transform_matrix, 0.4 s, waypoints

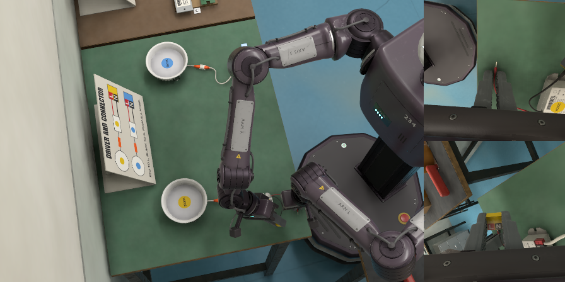R 464 0 52, -43 56 -71, 44 -56 -71, 19. L 380 -12 12, 0 -1 -100, 91 -42 0, 5. Base. Camera 815 228 1735, -19 -30 -93, -82 57 -2
right matrix: 0.787 0.438 -0.433 0.464 0.616 -0.555 0.558 0.000 0.004 -0.707 -0.707 0.052; gripper: 0.019
left matrix: 0.425 0.905 0.000 0.380 0.905 -0.425 -0.006 -0.012 -0.006 0.002 -1.000 0.012; gripper: 0.005
base: 0.000 0.000 0.000

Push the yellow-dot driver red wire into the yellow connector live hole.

right matrix: 0.787 0.438 -0.434 0.464 0.616 -0.555 0.558 0.001 0.004 -0.707 -0.707 0.052; gripper: 0.000
left matrix: 0.412 0.911 0.000 0.381 0.911 -0.412 0.001 -0.013 0.001 0.000 -1.000 0.013; gripper: 0.000
